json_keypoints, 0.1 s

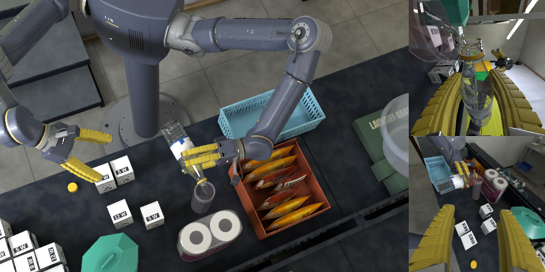R 608 177 318, -16 80 -57, 98 20 0, 87. L 505 372 219, 60 -80 1, 4 4 100, 54. Camera 908 470 1500, -37 -5 -93, -35 93 9
{"right": {"points": [627.4, 81.0, 387.1, 555.7, 166.9, 318.1, 660.8, 188.0, 318.5]}, "left": {"points": [433.1, 467.8, 217.8, 506.8, 373.5, 255.7, 503.8, 370.4, 182.0]}}

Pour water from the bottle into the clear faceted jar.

{"right": {"points": [627.4, 81.0, 387.1, 556.0, 166.9, 318.1, 660.7, 187.9, 318.5]}, "left": {"points": [433.2, 467.8, 218.4, 506.8, 373.5, 252.8, 503.8, 370.2, 186.9]}}
